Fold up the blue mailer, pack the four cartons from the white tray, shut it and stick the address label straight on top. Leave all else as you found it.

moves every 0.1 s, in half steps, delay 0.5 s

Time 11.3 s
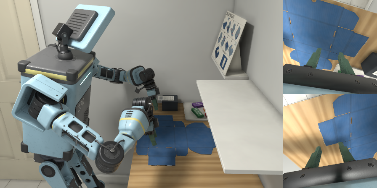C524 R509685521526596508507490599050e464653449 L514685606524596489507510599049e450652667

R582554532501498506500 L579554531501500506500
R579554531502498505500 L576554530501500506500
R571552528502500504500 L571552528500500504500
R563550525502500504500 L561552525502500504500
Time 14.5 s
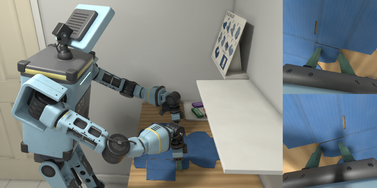C524 R540716509515598509508490599050e467655461 L545718585513599491508508599050e471661630

R501464517517500499500 L497464484481500502500
R501462522523500498500 L497464479477500502500
R500462526527500497500 L497462473472500501500
R502464534531498497500 L495462465467500504500
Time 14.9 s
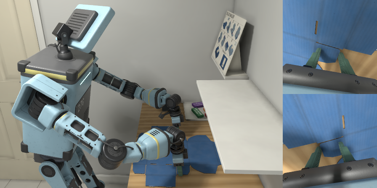C524 R539715502515598511509488599051e465655455 L545716578513598488508511599050e473661627

R504464544536498497500 L494464457464502503500
R505474557533500496500 L495476443469502503500
R506490569525500498500 L494490431476500504500
R507512580515498500497 L493512420484500503497
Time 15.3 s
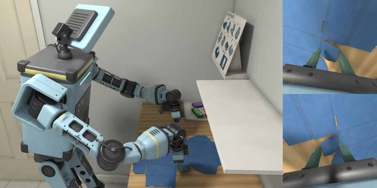C524 R539707504516596523509475596051e464653451 L545708576512596474508525597051e472660630

R507536580507500501496 L492538418491500504496
R506560567503500503497 L494562431495500504497
R512552556 L498556442
R508532542501500497497 L499534457498500496497
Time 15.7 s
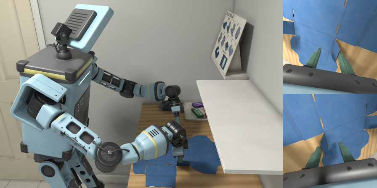C524 R540697513519589542507456590050e464654451 L544699567511589456507543590049e471661629

R498548529 L492550471
R498540516500500500497 L496542486500500500497
R500518504500500500508 L500518496500500500508
R497484493493500499500 L497486508505500498500
